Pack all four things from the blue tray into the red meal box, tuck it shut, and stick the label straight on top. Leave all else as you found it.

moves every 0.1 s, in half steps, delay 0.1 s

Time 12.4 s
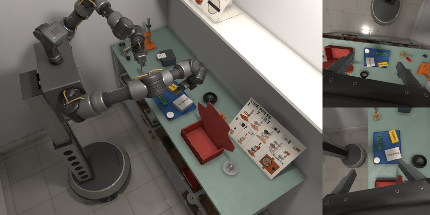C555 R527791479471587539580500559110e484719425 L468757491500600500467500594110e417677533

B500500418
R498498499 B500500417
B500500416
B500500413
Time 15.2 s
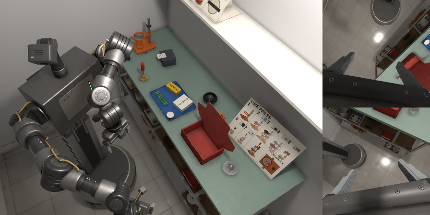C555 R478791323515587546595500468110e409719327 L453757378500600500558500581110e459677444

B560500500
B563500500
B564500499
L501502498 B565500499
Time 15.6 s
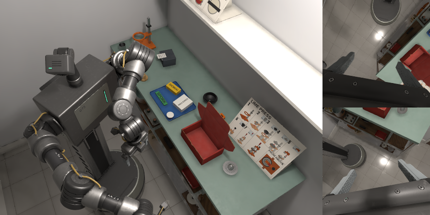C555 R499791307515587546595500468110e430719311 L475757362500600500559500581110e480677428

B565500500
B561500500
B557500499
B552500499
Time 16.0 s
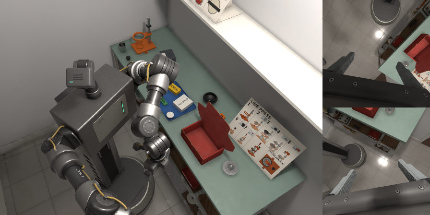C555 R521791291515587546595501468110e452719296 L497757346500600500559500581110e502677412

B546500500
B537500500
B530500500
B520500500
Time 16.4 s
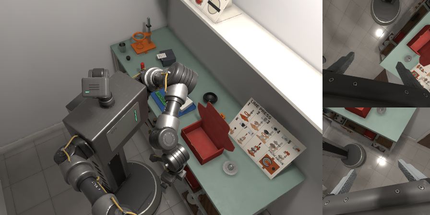C555 R535791281515587546595501468110e465719286 L510757336500600500559500581110e515677403

B511500500
B503500502
B500500510
B499500522
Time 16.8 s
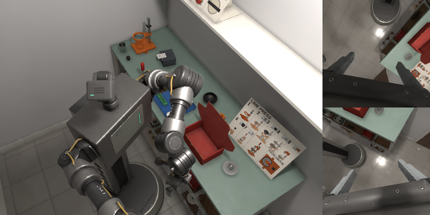C555 R538791281515587546595500469110e469719285 L512757336500600500558500582110e518677402

R503500504 B500500534
L510502503 B500500543
R510502503499498502500 B500500553
B500500561
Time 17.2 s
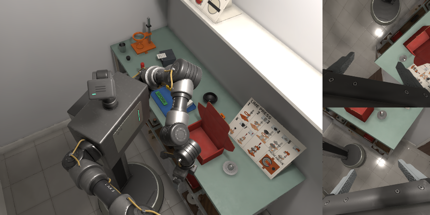C555 R554791295509587548598500481110e485719291 L522757346500600500547500588110e519677413

B500500568
R497496505 B500500573
L498498503 B500500577
B500500580
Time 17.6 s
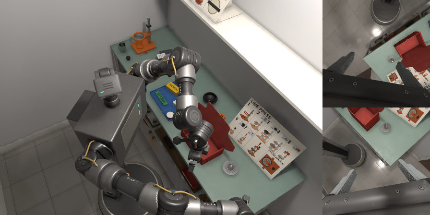C555 R577791324498587548600500503110e510719306 L534757368500600500528500596110e517677431

B500500581
B500500579
B500500575
R497498501501500498500 B500500572
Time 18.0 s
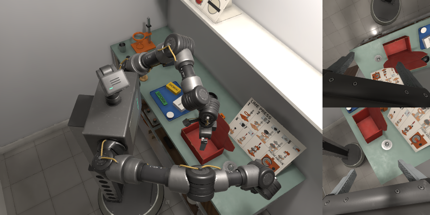C555 R595791361487587547597501526110e534719327 L544757393500600500504500600110e511677451

L496498500 B500500564
R497500496 B500500558
B500500549
B500500539
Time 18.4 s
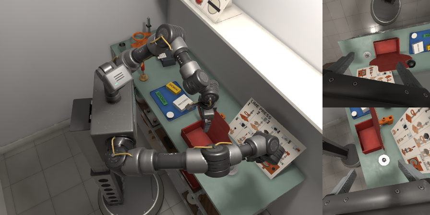C555 R601791391479587544590500543110e548719346 L545757414500600500487500599110e504677465

L499500497 B500500528
R498498495 L498500495 B500500517
hold
hold
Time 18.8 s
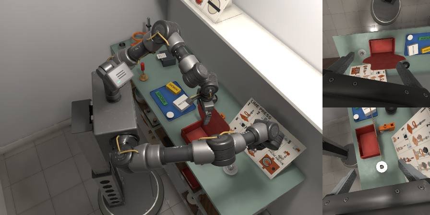C555 R602791400477587543588500548110e552719353 L545757420500600500481500598110e501677469

hold
hold
R499500502
hold
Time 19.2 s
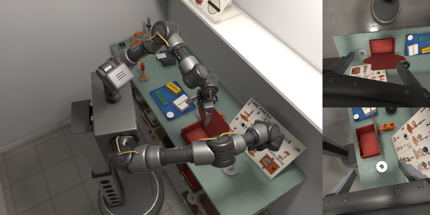C555 R602791399477587543588500547110e552719352 L545757419500600500481500598110e501677469

hold
hold
hold
R504536505500500500465 L497520519499480502500
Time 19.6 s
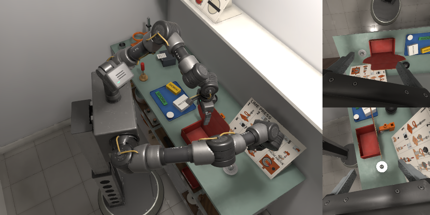C555 R602791399477587543588500547110e552719352 L545757419500600500481500598110e501677468

R510574510500500500460 L495542543499458502500
R515608515500500500460 L495560563498440503500
R519614520500498500460 L495566571497434505500
R515612518500498500460 L492570573497430505500
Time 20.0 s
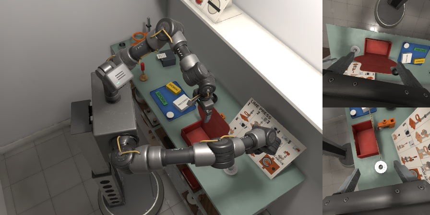C555 R605809402476587543588500548074e554732356 L544768430498600499447500585110e508683482

R511592513500500500465 L489570569497428505500
R504554505 L487570568496428503500
R500518500 L488568567496430503500
L490568568495430502500
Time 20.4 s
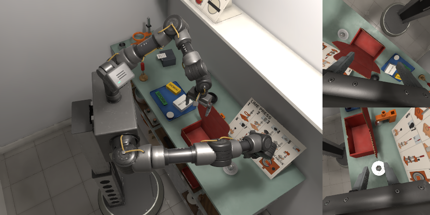C555 R606822403476587543588500548039e555742361 L542782444497600494413500548110e514694500

L492568569495430502500
L492570571495430502500
L492570571496428500500
R500500500 L493570570496428500500e492552573
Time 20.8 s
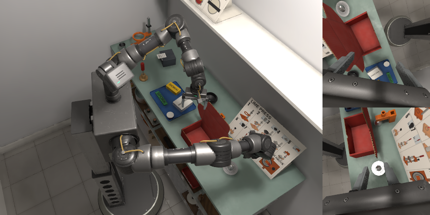C555 R606822403476587543588500548039e555742361 L541797458500599490400500500110e516706518

L492570569496430500500
L492568569496430500500
L492570571497428498500
L494570572496428495500
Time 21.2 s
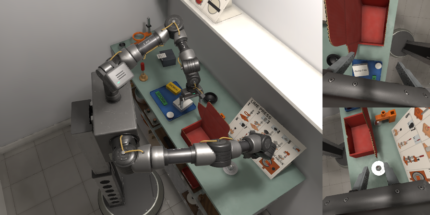C555 R606822403476587543588500548039e555742361 L540811472506599488413500452110e513717532

L494570572496430495500
R500500500 L494570572496428495500e475552550
L494570572497430496500
L494568572497430496500
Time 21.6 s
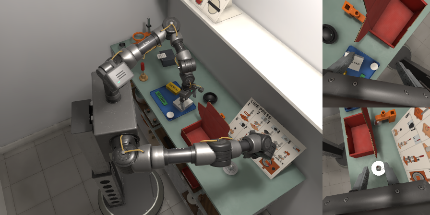C555 R606822403476587543588500548039e555742361 L539825487515599491447500415110e508729543

L494568572498428495500
L493570574498428495500
L493570574501430494500
L492570576501430494500
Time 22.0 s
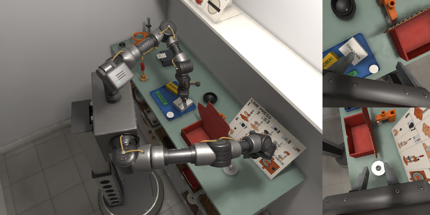C555 R606822403476587543588500548039e555742361 L538840502521598499495500400110e502740551

L491568575501430494500e478546520
L491568575501428494500e482542515
L492568573503430495500
L490564568502436497500
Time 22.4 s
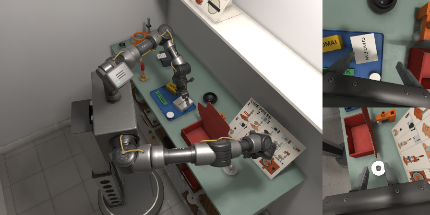C555 R606822403476587543588500548039e555742361 L536854518522597511544500410110e498750555

L492550555502448497500
L495530534502468497500
hold
hold
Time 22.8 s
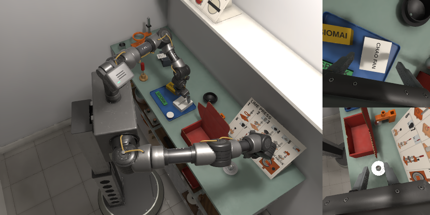C555 R606822403476587543588500548039e555742361 L535861526520597517565500424110e497755555

hold
hold
L502528501
L501554503500498500500
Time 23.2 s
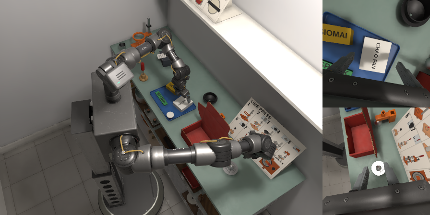C555 R606822403476587543588500548039e555742361 L536862525520596517565500424110e497756555

L499566502
L502556501
L500548500500500500500
L500542500e507522488
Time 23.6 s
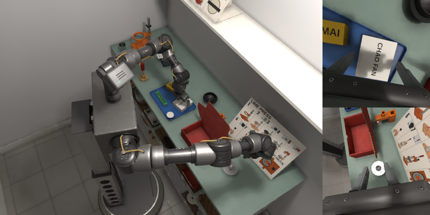C555 R606822403476587543588500548039e555742361 L536875526520597517565500424110e498765552

L500530500e506516490
L498518499
hold
L500502500
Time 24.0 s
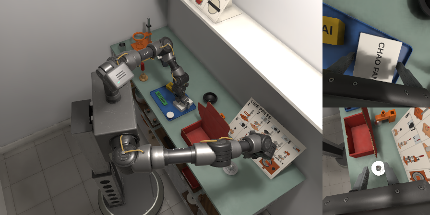C555 R606822403476587543588500548039e555742361 L536879526520597517565500424110e498767551

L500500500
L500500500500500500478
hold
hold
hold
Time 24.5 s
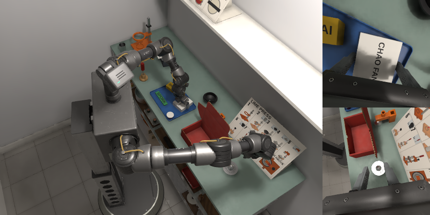C555 R606822403476587543588500548039e555742361 L536879526520597517565500424094e498767551

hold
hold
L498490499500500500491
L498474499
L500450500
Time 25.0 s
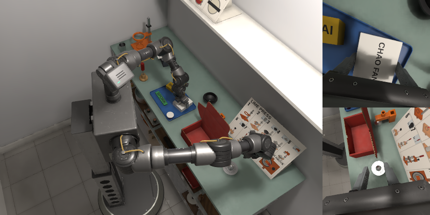C555 R606822403476587543588500548039e555742361 L535877526520597517565500424094e498766552

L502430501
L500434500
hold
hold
